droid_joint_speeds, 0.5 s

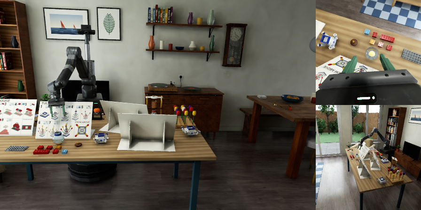R joints 19 55 64 28 36 130, 725 -222 216, 51 12 -85, 21 -98 -1, 69. Torso joints 526. Base. Camera 2364 22 732, -92 29 -27, 30 95 3

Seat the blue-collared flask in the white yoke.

[0.02, 0.33, -0.20, 0.11, -0.11, -0.14, 0.37, 0.000, 0.000, 0.000, 0.000]
